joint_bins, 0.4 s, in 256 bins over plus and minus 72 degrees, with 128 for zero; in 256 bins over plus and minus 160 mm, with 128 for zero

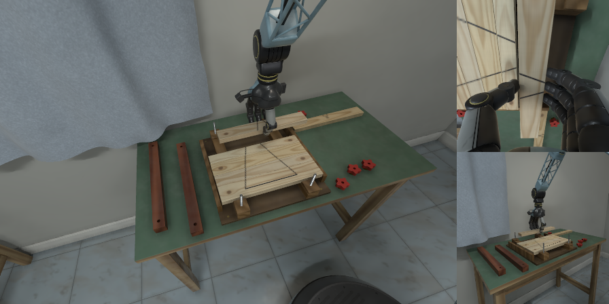R joints -11 44 -24 99 24 41 -6, 756 -71 887, 3 -1 -100, 95 -32 3, 45, tips 0 -37 175, 30 31 178, 0 31 178, -30 31 178. Torso joints 503. Base. Camera 330 337 1385, 58 -34 -74, -56 -83 -5

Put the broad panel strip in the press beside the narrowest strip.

125 135 130 121 129 127 133 50 128 127 128 128 128 128 128 129 128 128 128 128 128 128 128 128
